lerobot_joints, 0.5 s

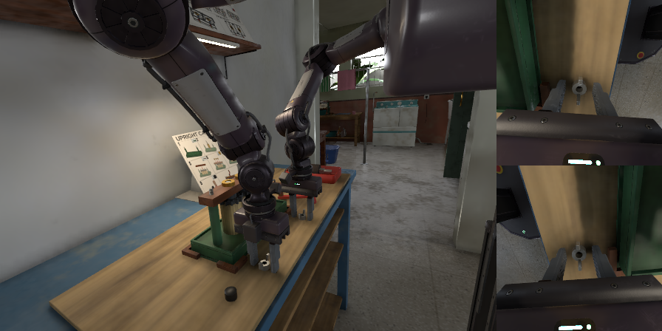R joints 80 26 -126 104 -52 -18 79, 343 -109 26, -1 0 -100, 100 -7 0, 40. L joints 79 32 -126 105 -51 -19 66, 348 139 26, 0 -1 -100, -100 6 0, 42. Torso joints 863. Base. Camera 119 543 376, 51 -82 -26, -86 -50 -8
{"right_j1.pos": 79.5, "right_j2.pos": 25.7, "right_j3.pos": -126.4, "right_j4.pos": 104.0, "right_j5.pos": -51.9, "right_j6.pos": -18.3, "right_j7.pos": 79.0, "right_grip.pos": 37, "left_j1.pos": 79.3, "left_j2.pos": 32.1, "left_j3.pos": -126.1, "left_j4.pos": 105.4, "left_j5.pos": -50.8, "left_j6.pos": -19.0, "left_j7.pos": 65.8, "left_grip.pos": 39, "t1.pos": 862.7, "forward.pos": 0.0, "left.pos": 0.0, "turn_left.pos": 0.0}

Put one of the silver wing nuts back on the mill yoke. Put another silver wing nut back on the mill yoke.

{"right_j1.pos": 79.6, "right_j2.pos": 25.7, "right_j3.pos": -126.3, "right_j4.pos": 104.1, "right_j5.pos": -51.9, "right_j6.pos": -18.3, "right_j7.pos": 79.1, "right_grip.pos": 0, "left_j1.pos": 79.4, "left_j2.pos": 32.2, "left_j3.pos": -126.0, "left_j4.pos": 105.4, "left_j5.pos": -50.9, "left_j6.pos": -18.9, "left_j7.pos": 65.8, "left_grip.pos": 0, "t1.pos": 862.7, "forward.pos": 0.2, "left.pos": 0.1, "turn_left.pos": 0.0}
